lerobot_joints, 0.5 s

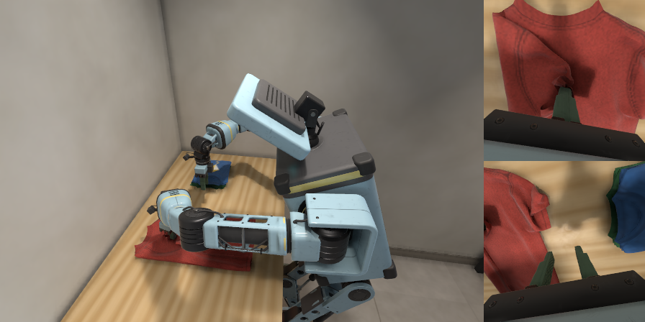R joints 110 46 -94 101 -91 81 54, 506 -226 909, -1 7 -100, 0 -100 -7, 39. L joints 109 2 -112 60 -89 66 48, 588 10 808, 11 0 -99, -20 -98 -3, 0. Torso joints 432. Base. Camera 205 697 1650, 11 -84 -54, -99 -14 1
{"right_j1.pos": 110.4, "right_j2.pos": 46.2, "right_j3.pos": -93.9, "right_j4.pos": 100.6, "right_j5.pos": -90.6, "right_j6.pos": 81.5, "right_j7.pos": 54.1, "right_grip.pos": 36, "left_j1.pos": 108.5, "left_j2.pos": 2.0, "left_j3.pos": -111.6, "left_j4.pos": 59.9, "left_j5.pos": -89.3, "left_j6.pos": 65.5, "left_j7.pos": 48.4, "left_grip.pos": 0, "t1.pos": 432.1, "forward.pos": 0.0, "left.pos": 0.0, "turn_left.pos": 0.0}

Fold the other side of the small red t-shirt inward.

{"right_j1.pos": 110.1, "right_j2.pos": 39.0, "right_j3.pos": -95.1, "right_j4.pos": 87.1, "right_j5.pos": -90.1, "right_j6.pos": 80.6, "right_j7.pos": 47.8, "right_grip.pos": 36, "left_j1.pos": 110.4, "left_j2.pos": 0.0, "left_j3.pos": -110.3, "left_j4.pos": 62.0, "left_j5.pos": -88.0, "left_j6.pos": 68.2, "left_j7.pos": 54.0, "left_grip.pos": 0, "t1.pos": 432.9, "forward.pos": -0.2, "left.pos": 0.0, "turn_left.pos": 0.0}
